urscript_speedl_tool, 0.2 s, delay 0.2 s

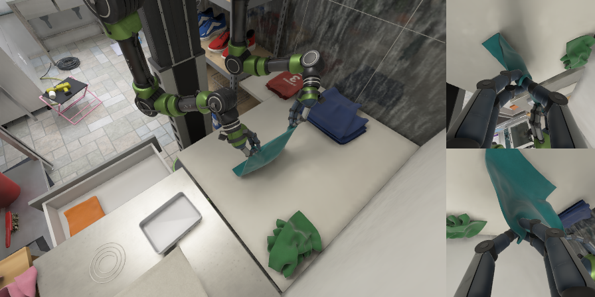R 105 647 448, 58 81 9, 15 -21 97, 0, tips 0 -5 145, 12 6 147, -12 5 147. L 274 647 572, -31 88 -37, 18 -32 -93, 0, tips 0 7 145, 12 -6 147, -12 3 144. Base. Camera 1710, -2 82 57, 100 2 0

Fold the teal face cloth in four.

speedl(in_tool([0.000, -0.065, 0.081, -0.06, 0.15, -0.44]), a=5) # right
rq_move(255) # right
set_thumb([0.000, 0.000, 0.000]) # right
set_index([0.000, 0.000, 0.000]) # right
set_middle([0.000, 0.000, 0.000]) # right
speedl(in_tool([0.065, 0.038, 0.076, 0.10, 0.00, -0.04]), a=5) # left
rq_move(255) # left
set_thumb([0.000, 0.000, 0.000]) # left
set_index([0.000, 0.000, 0.000]) # left
set_middle([0.000, 0.000, 0.000]) # left
set_base([0.000, 0.000, 0.00])
